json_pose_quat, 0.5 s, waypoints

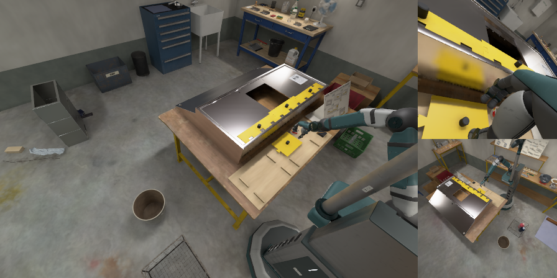R 377 511 219, 1 0 -100, 54 84 1, 46, tips 15 17 124, 24 77 125, 7 78 125. Base. Camera -623 342 1087, 44 45 -77, 76 -65 5
{"arm": {"position": [0.377, 0.511, 0.219], "rotation": [0.003, 0.284, 0.959, 0.002], "gripper": 0.046, "thumb": [0.015, 0.017, 0.124], "index": [0.024, 0.077, 0.125], "middle": [0.007, 0.078, 0.125]}, "base": [0.000, 0.000, 0.000]}

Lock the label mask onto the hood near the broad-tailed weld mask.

{"arm": {"position": [0.403, 0.525, 0.176], "rotation": [-0.069, 0.389, 0.919, 0.005], "gripper": 0.037, "thumb": [0.016, 0.023, 0.124], "index": [0.024, 0.074, 0.125], "middle": [0.007, 0.074, 0.125]}}
